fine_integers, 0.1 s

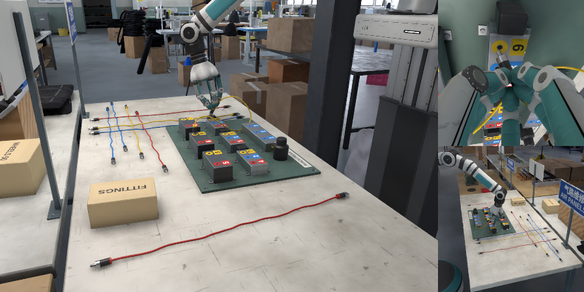R 625 -242 99, -21 22 -95, -64 70 31, 6, tips 0 -11 147, 12 -4 148, 7 9 147, -7 8 147, -12 -4 148. Base. Camera 1000 887 437, -31 -87 -39, -94 33 0
62454,-24201,9929,10872,-27868,-4394,580,0,-1117,14746,1201,-403,14793,671,859,14658,-659,834,14656,-1208,-420,14789,0,0,0

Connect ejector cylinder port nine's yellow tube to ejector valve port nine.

62298,-24251,9500,10870,-27868,-4397,0,0,-1052,14717,1015,-301,14713,-12,469,14299,115,631,14300,-1004,-301,14688,1,0,0
